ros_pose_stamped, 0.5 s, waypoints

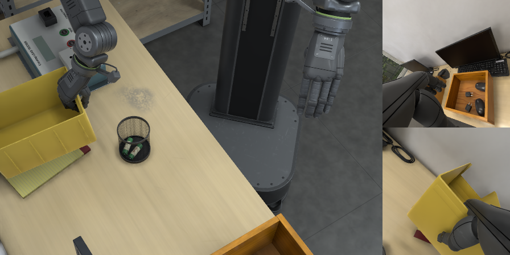R 486 -365 176, -13 13 -98, 67 -72 -19, 0, tips 12 33 104, 17 43 105, 4 43 105, -10 41 102, -23 39 91. L 578 117 510, 0 0 -100, -100 0 0, 81, tips 13 10 103, 18 -89 104, 3 -89 105, -11 -90 102, -24 -88 86. Camera 1283 31 1358, -56 -9 -82, -22 98 4
right_pose: {position: {x: 0.4865, y: -0.3651, z: 0.1760}, orientation: {x: -0.926, y: -0.365, z: 0.037, w: 0.087}}
right_gripper: {position: 0.0000}
right_thumb: {thumb_x: 0.0124, thumb_y: 0.0332, thumb_z: 0.1039}
right_index: {index_x: 0.0171, index_y: 0.0431, index_z: 0.1052}
right_middle: {middle_x: 0.0040, middle_y: 0.0426, middle_z: 0.1048}
right_ring: {ring_x: -0.0103, ring_y: 0.0407, ring_z: 0.1019}
right_little: {little_x: -0.0227, little_y: 0.0394, little_z: 0.0915}
left_pose: {position: {x: 0.5783, y: 0.1168, z: 0.5105}, orientation: {x: 0.707, y: -0.707, z: -0.001, w: 0.000}}
left_gripper: {position: 0.0806}
left_thumb: {thumb_x: 0.0126, thumb_y: 0.0103, thumb_z: 0.1033}
left_index: {index_x: 0.0177, index_y: -0.0890, index_z: 0.1043}
left_middle: {middle_x: 0.0033, middle_y: -0.0895, middle_z: 0.1053}
left_ring: {ring_x: -0.0106, ring_y: -0.0901, ring_z: 0.1021}
left_little: {little_x: -0.0237, little_y: -0.0879, little_z: 0.0858}

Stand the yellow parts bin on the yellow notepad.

right_pose: {position: {x: 0.4707, y: -0.3816, z: 0.1277}, orientation: {x: -0.915, y: -0.402, z: 0.024, w: 0.035}}
right_thumb: {thumb_x: 0.0116, thumb_y: 0.0668, thumb_z: 0.0837}
right_index: {index_x: 0.0159, index_y: 0.0200, index_z: 0.0916}
right_middle: {middle_x: 0.0041, middle_y: 0.0377, middle_z: 0.1024}
right_ring: {ring_x: -0.0096, ring_y: 0.0365, ring_z: 0.0996}
right_little: {little_x: -0.0225, little_y: 0.0398, little_z: 0.0914}
left_pose: {position: {x: 0.5781, y: 0.1171, z: 0.5105}, orientation: {x: 0.707, y: -0.707, z: -0.001, w: 0.000}}
